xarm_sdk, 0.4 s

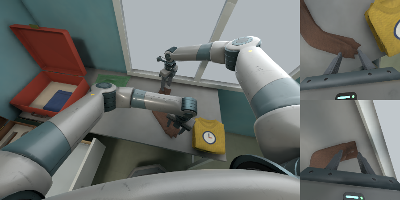R 700 -208 252, -5 5 -100, 58 -81 -7, 60. L 377 -190 252, 6 4 -100, -68 -73 -7, 64. Base. Head -8 55. Camera 128 -12 937, 56 -8 -82, -14 -99 0
right.set_servo_cartesian([699.9, -208.4, 251.6, -175.8, 0.9, 35.3])
right.set_gripper_position(397)
left.set_servo_cartesian([377.1, -190.0, 251.8, -176.1, -0.8, -42.7])
left.set_gripper_position(428)
base.move(0.0, 0.0, 0.0)
head.move(-8.0, 55.0)

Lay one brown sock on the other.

right.set_servo_cartesian([707.3, -206.4, 243.3, -173.9, 0.0, 58.2])
left.set_servo_cartesian([360.4, -188.0, 244.3, -174.3, -0.1, -65.1])
head.move(-8.2, 55.0)
